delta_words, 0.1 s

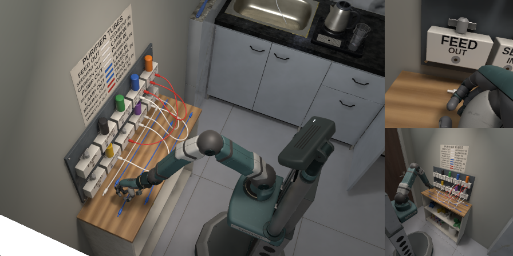R -232 1638 785, -30 86 -42, -80 2 60, 4, tips 17 33 107, 18 61 108, 6 44 74. Base. Camera 2517, 5 80 60, 100 -6 0

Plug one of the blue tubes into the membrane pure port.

R left 1 down 31 near 4 tipaway 1 ccw 1 tipleft 1 open 1t500499499i500501500m500500500
